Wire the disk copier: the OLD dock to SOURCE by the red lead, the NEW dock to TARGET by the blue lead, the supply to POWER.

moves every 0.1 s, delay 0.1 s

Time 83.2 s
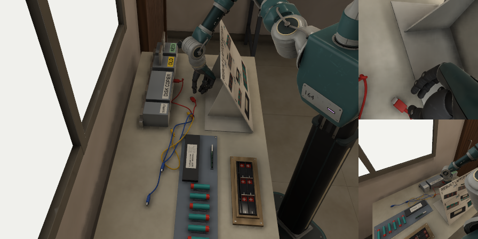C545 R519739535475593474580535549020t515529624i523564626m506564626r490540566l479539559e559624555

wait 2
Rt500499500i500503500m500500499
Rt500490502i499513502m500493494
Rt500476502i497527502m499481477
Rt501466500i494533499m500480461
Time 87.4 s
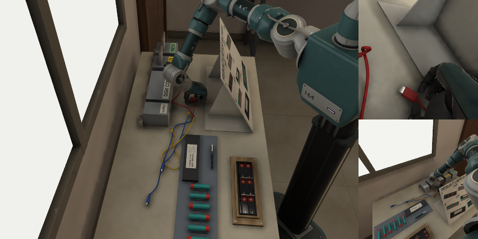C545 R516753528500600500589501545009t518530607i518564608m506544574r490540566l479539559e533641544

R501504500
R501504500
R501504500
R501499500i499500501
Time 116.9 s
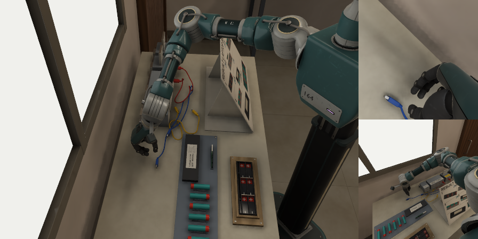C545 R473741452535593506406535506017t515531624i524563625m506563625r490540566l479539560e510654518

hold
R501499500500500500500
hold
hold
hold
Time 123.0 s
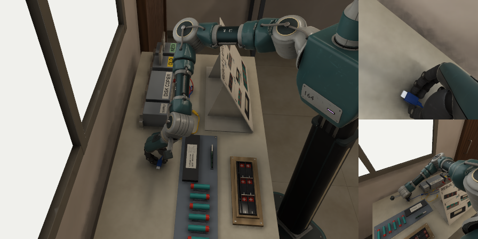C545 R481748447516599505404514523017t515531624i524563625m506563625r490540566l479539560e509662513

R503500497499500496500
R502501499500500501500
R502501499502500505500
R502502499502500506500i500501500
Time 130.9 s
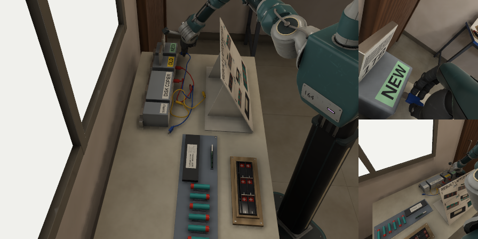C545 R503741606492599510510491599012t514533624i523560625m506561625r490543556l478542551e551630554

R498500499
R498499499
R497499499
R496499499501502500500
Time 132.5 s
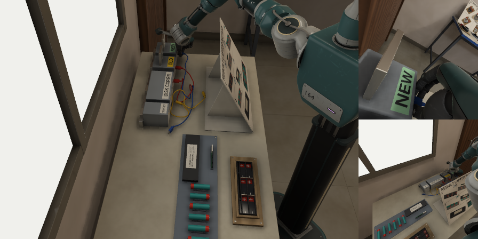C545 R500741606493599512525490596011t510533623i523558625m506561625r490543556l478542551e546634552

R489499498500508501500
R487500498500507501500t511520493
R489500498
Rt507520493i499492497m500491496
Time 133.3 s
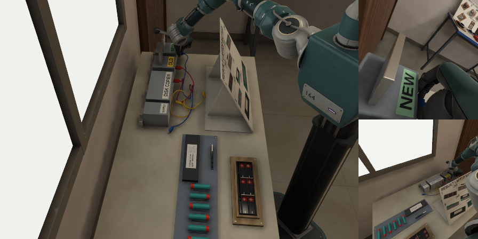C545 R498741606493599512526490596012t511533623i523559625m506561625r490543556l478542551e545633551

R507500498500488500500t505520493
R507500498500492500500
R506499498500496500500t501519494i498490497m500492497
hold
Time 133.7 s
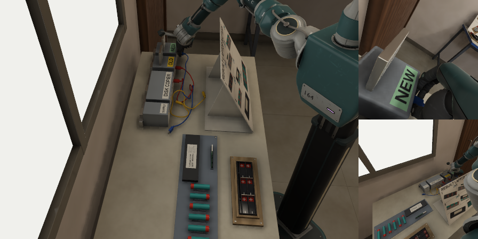C545 R500741606491599511511490599012t513534623i524560625m506561625r490543556l478542551e549631553

hold
hold
hold
hold
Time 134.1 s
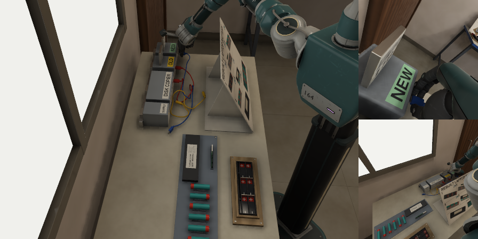C545 R501741606491599511511490599012t511534624i523559625m507561625r490543556l478542551e549631553

Rt502519493m499491496
R501498500
hold
R501499500
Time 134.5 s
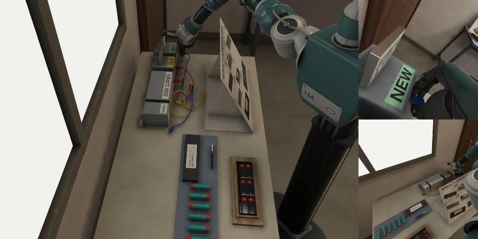C545 R501741606491599511511490599012t510534624i523559625m507561625r490543556l478542551e549630553

hold
hold
R493499498500512500500
R486499497500522500500
R484499496500520500500
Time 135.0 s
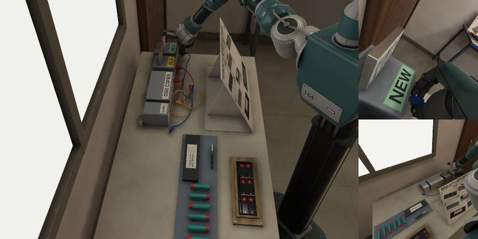C545 R500741606492599511521491597011t510534624i523559625m507561625r490543556l478542551e545633551

R487499497500512500500
R488499497
R488500498
R488500498
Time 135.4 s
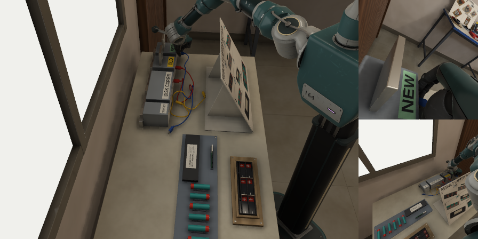C545 R498741606495599512536490593009t505535622i522558625m507562625r490543556l478542551e542636550

R490500498500498501500t512517495
R497500498500492501500
R504500498500486501500
R507500498500484501500e517492508
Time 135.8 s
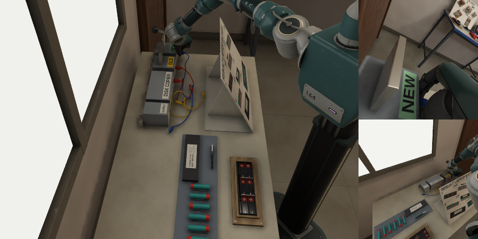C545 R498741606494599512531490595010t507535623i522558625m507562625r490543556l478542551e544634551

R508500498500485500500
R507500498499488500500t506518494
R507499498499492500500t501518493m499488495
R505498498500496500500t498511496i500496499m499491497
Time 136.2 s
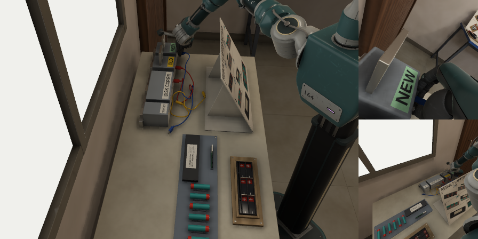C545 R499741606492599511514490599008t513536623i523556624m507562625r490543556l478542551e548632553

hold
Rt498510497
Rm500491496
hold
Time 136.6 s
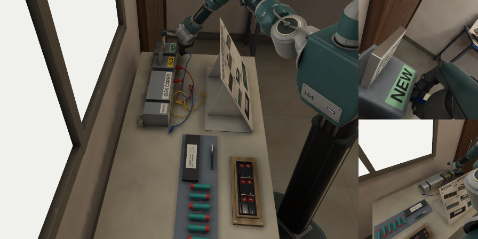C545 R501741606491599511510490599005t511538622i523555624m506561626r490543556l478542551e550631553

Rt499510496
Rt500508498i500500501m500492497
Rt501506498i500501500m500493497
Rt501508498m500492497
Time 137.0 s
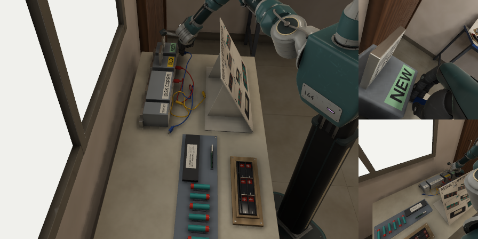C545 R501741606491599511510490599006t510537623i523554625m507561626r490543556l478542551e550631553

Rt500510496i500499499m499491496
Rt499512496
Rt499511496i499496499
Rm500490496
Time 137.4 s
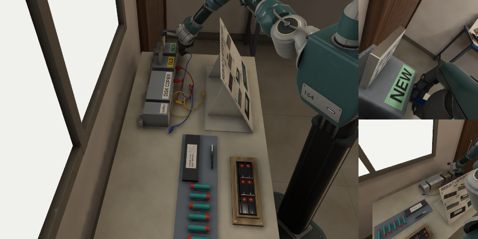C545 R501741606491599511510490599006t509537623i523554624m506562626r490543556l478542551e550631553

hold
Ri500501500
hold
hold
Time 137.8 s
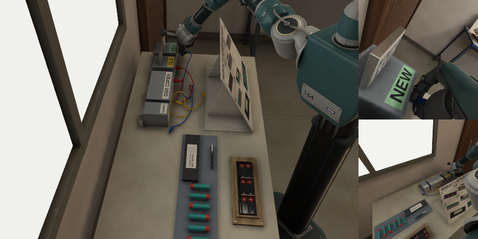C545 R501741606491599511510490599005t509537623i522551623m508563626r490543556l478542551e550631553

hold
Ri500498500
hold
hold
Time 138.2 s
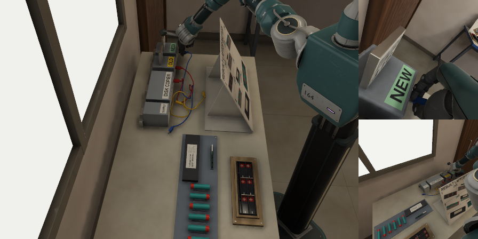C545 R501741606491599511510490599006t508537623i522552623m508563627r490543556l478542551e550631553

hold
hold
hold
hold
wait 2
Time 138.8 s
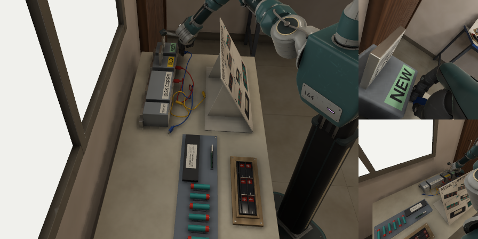C545 R501741606491599511510490599005t508537623i522550623m508563627r490543556l478542551e550631553

hold
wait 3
Ri500501500m498488494
hold
hold
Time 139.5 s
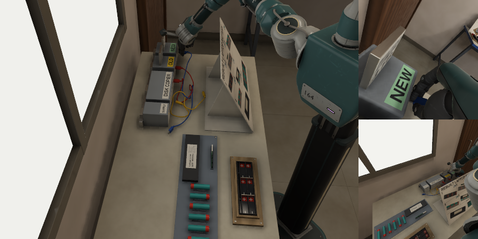C545 R501741606491599511510490599005t508537623i522551623m507563626r490543556l478542551e550631553

hold
hold
hold
hold
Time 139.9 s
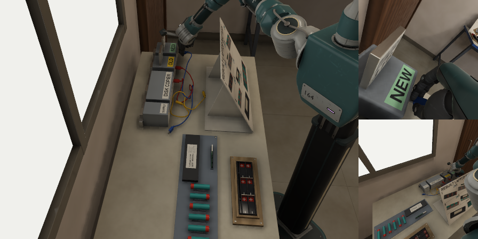C545 R501741606491599511510490599006t508537623i522551623m507563626r490543556l478542551e550631553

hold
hold
hold
hold
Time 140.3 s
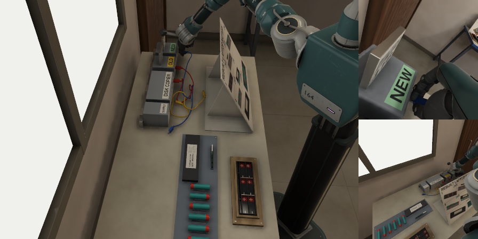C545 R501741606491599511510490599006t508537623i522551623m507563626r490543556l478542551e550631553

hold
hold
hold
hold
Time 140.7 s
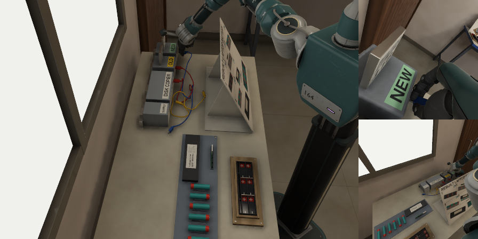C545 R501741606491599511510490599006t508537623i522551623m507563626r490543556l478542551e550631553

hold
hold
hold
hold
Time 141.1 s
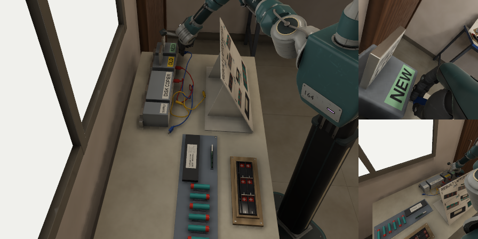C545 R501741606491599511510490599006t508537623i522551623m507563626r490543556l478542551e550631553

hold
hold
R507499497499505500500
R513499495498510499500
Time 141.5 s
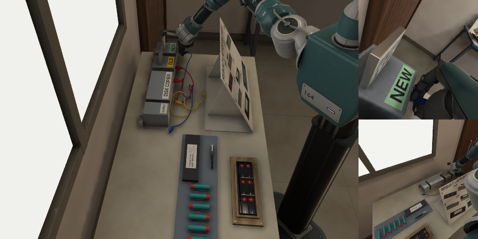C545 R502741606492599510513491599006t508537623i522551623m507563626r490543556l478542551e550631553

R516500492497514499500
R517502490496516498500
R516504489496517498500
R514506489496517498500i500499500m499487495
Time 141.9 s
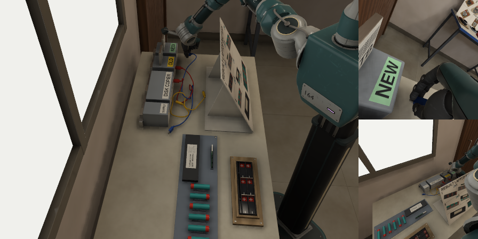C545 R509742603496600507534495594006t508537623i522551623m507563626r490543556l478542551e550631553

R512508489496517498500t500513496
R510508489496517498500
R509508489497516498500i500499499m499486494
R508508489497514499500
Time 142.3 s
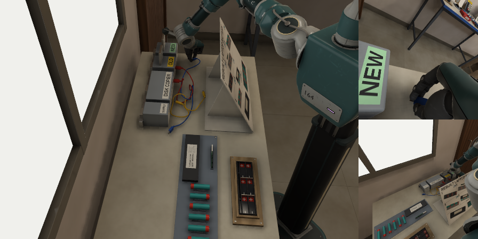C545 R513745599499600502553499585005t507537623i522550623m507564627r490543556l478542551e548633553

R506508493498510499500
R504508496499505499500t501509497m500489495
Rt501503499m500496499
R501501499t500499500i500501500m500501500
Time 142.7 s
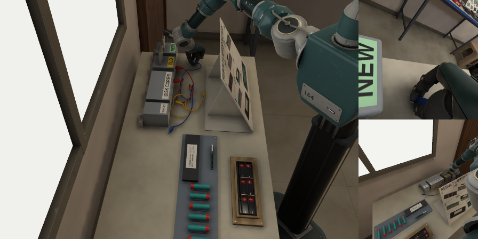C545 R515749597500600500562500578005t506536623i522549622m507564626r490543556l478542551e544636551

Ri500502501m499502500
Rt500499500i500503501m500502500
Rt501498500i500504501m500502500
Rt501496500i501507501m500504500
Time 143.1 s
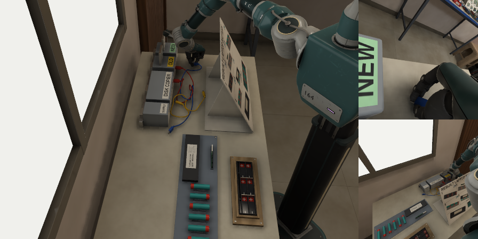C545 R514749597500600500562500578009t506534623i522550622m507566627r490543556l478542551e543636551

Rt500497500i501507501m500503500
Ri501507502m500501500
hold
R502498499t509499502i501510504m499494499r500497511l501497509
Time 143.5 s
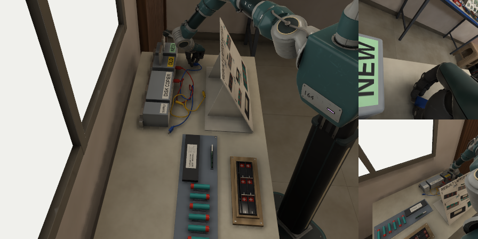C545 R514749597500600500562500578016t506531623i523555622m507569627r490543556l478542551e543636551

R503492499499500501500t509499501i501509503
R505485499497500502500t507500501i501507502r500499508e509490504
R510484500491500504500i500501500e517487507
R516488501486500506500i500499500e525489509
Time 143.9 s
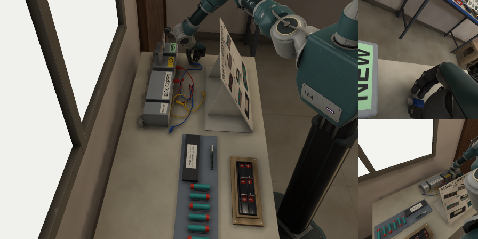C545 R516745597498600494562506578018t515531625i524564626m506563626r490540566l479539560e548631553

R519493502483499508500
R520495502483499508500
R515496502486499507500
R510497500490500505500
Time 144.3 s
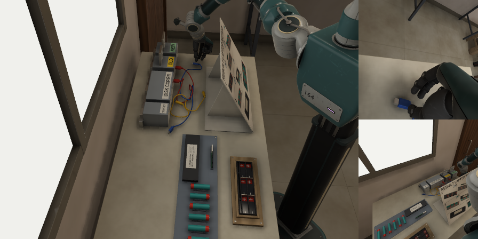C545 R523743598488595472559530575017t515531625i524563625m506563626r490540566l479539560e561629557

R505498499
R502498498498500501500
hold
hold
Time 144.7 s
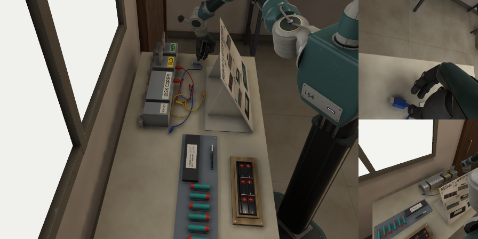C545 R524742598485593467558535573017t515531625i524563625m506563626r490540566l479539560e564629557

hold
hold
R500500498
hold
hold
R500499498
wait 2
R499499498500498500500
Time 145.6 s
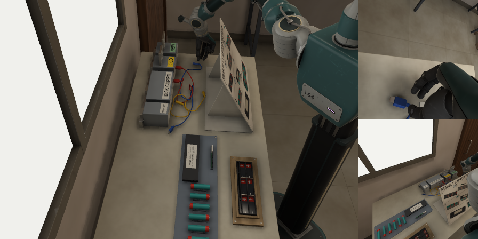C545 R524742597485593467558535573017t515531625i524563625m506563626r490540566l479539560e564629557

R496500498500493499500
R494501499501489499500
R494502499501489500500
R495502499500490500500
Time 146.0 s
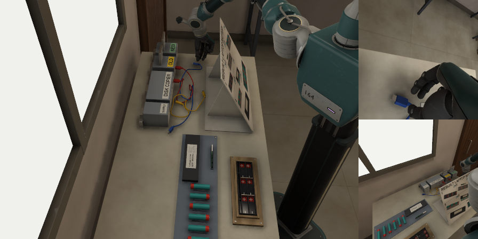C545 R522743598490594467551534579017t515531625i524563625m506563626r490540566l479539560e562630557

R496502499500491500500
R496501499500493500500
R497501499500495500500
R498502498500497500500
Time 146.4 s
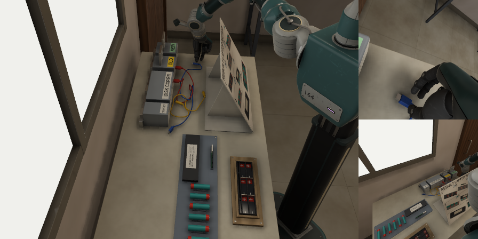C545 R521744598493594465541534584017t515531625i524563625m506563626r490540566l479539560e562631557

R500502498
R501502498
R501502499
R500503498
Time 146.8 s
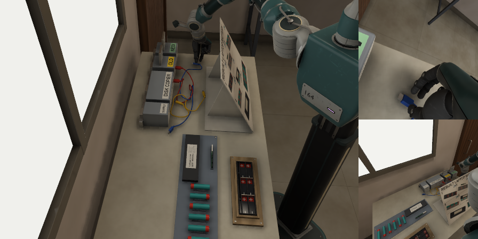C545 R520745598494594465540534585017t515531625i524563625m506563626r490540566l479539560e561631557

R500503498
R500503498
R500502499
R500502499
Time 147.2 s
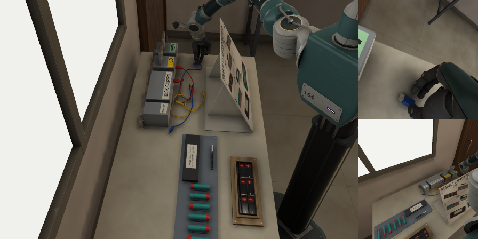C545 R520747598494594465540534585017t515531625i524563625m506563626r490540566l479539560e560633557

R501502498
R501503498
R500502497
R500499498
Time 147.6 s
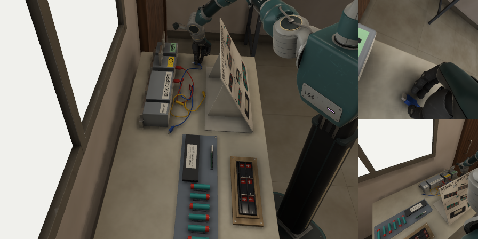C545 R520748598494594465540534585017t515531625i524563625m506563626r490540566l479539560e559633557

hold
hold
hold
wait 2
R501499497
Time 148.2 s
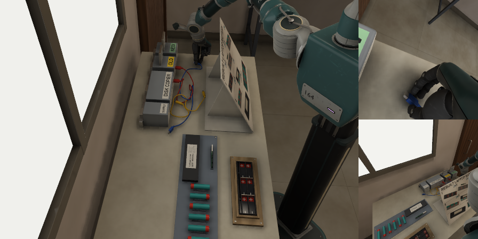C545 R520748598494594465540534585017t515531625i523562625m506563626r490540566l479539560e559633557

R502498497501505501500
R504498496501509500500
R502498495505507498500
R499499493509503495500
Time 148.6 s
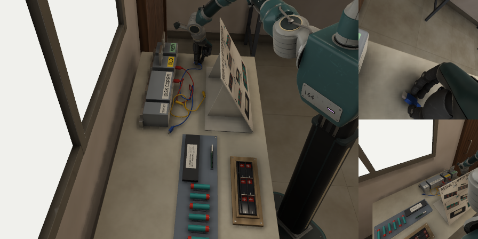C545 R521748597491594467546533582017t515531625i524563625m506563626r490540566l479539560e559633557

R497500493512500493500
R498501494512500493500
R499501496508500496500
R500501497504500498500
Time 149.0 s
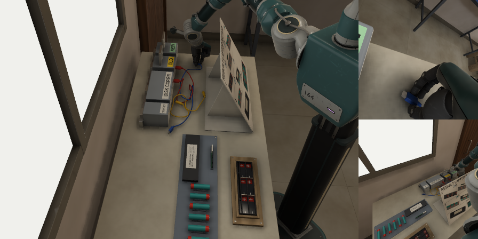C545 R520748596499599483549515586018t515531625i524563626m506563626r490540566l479539560e552631554

hold
R501499498
hold
Rt500501500i500499500m500499500
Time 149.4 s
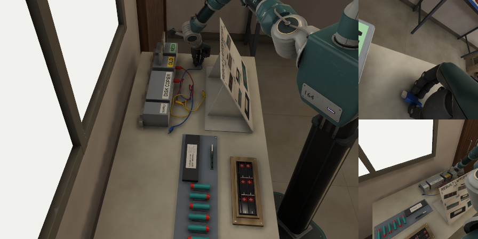C545 R520749596500599484549514586018t515531625i524563626m506563626r490540566l479539560e551631554

R500500498501499500500t500507498i500497499m500497499r500500499l500500499
R500501498504499499500t501512497i499494499m500495498r500500497l500500498
R499502497508499496500t501513496i499494498m500494497l501500497
R499502497511500494500r500500497
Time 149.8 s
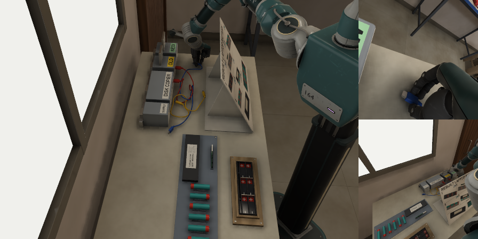C545 R520749596502599489548508587014t515533624i523561625m506561625r490540564l479539558e549631553

R499502497509500495500t501510497m500495498r500500497l501500497
R500501498504500498500m500496499r500500497
Rt501510497r500500497l500500498
Rt502512496i499494498m500496499r500500497l500500498
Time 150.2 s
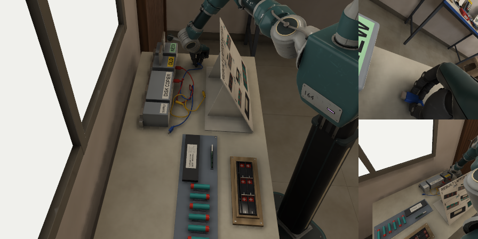C545 R520749596506600497549499587011t515534624i523561625m506559624r491540560l479539555e546633552

Rt503519493i499490497m500493497l500501498
Rr499501498l500501498
R501498499t502519493m500493497
R500496498l500501499
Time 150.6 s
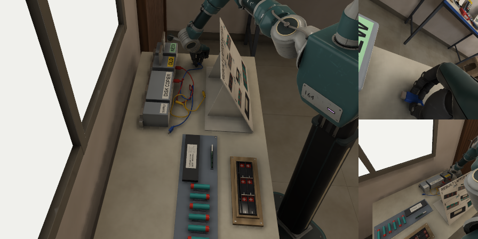C545 R520749596506600497549500587010t515535624i524561625m506559624r490541558l479540552e546633552

R501490499t502519493m499492497r500501499l500501499
R501485498
R502482499
R501483498t502520493r500501499l500501499
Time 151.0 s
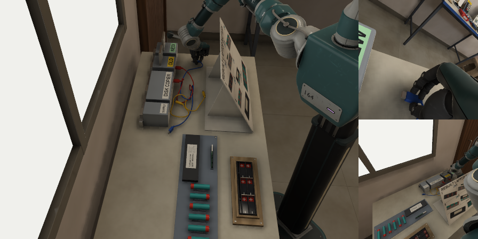C545 R520744595506600497549500587010t515535624i524561625m506559624r490541557l478541552e550629553

R500489499
R500495499
hold
hold
R495496501502497500500
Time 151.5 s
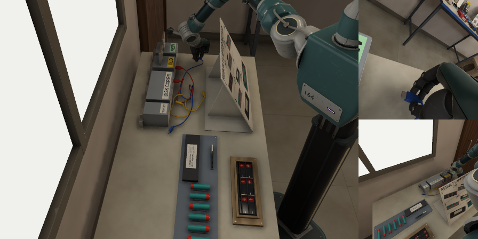C545 R520742596506600497549500587010t515535624i524561625m506559625r490542556l478542551e552628554

R489491505504493501500
R481483510507488501500
R476479513509486501500
R474486514510485502500
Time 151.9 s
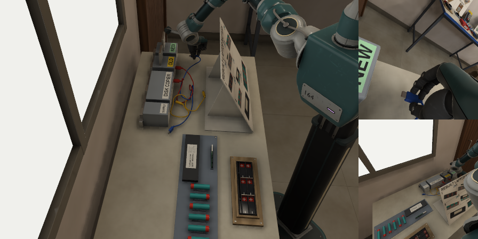C545 R514737599505600505538494592010t515535624i524561625m506559625r490542556l478542551e552626554

R477498513509486504500
R485509508506490505500
R494513503504495504500
R500509500
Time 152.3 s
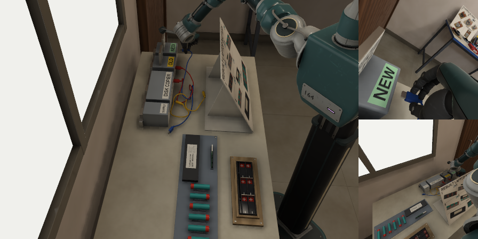C545 R506737604499599515523485596010t515535624i524561625m506559625r490542556l478542551e549628552

R501503499
hold
hold
hold
R497503500500500501500
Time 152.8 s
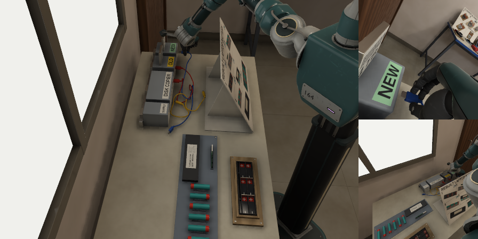C545 R506739604498599517522484596010t515535624i524561625m506559625r490542556l478542551e548629552

R495507501501500502500
R494506501
R496502500
R498499499
